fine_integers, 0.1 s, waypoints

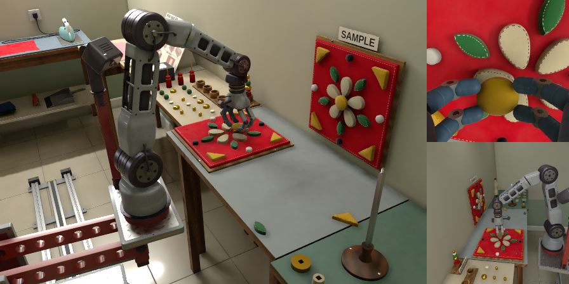R 725 115 65, 0 -1 -100, -37 93 -1, 34, tips 18 -26 130, 18 24 130, -18 25 130, -18 -26 131. Base. Camera 206 -1093 756, 28 82 -50, 93 -35 -5
72472,11498,6478,5875,-30861,132,3393,1818,-2571,13015,1842,2422,13043,-1842,2538,13036,-1842,-2572,13058,0,0,0

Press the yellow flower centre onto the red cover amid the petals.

70931,14997,6078,5749,-30899,54,1915,1818,-1870,12713,1842,1128,12453,-1842,1245,12451,-1842,-1168,12459,-4,-26,1
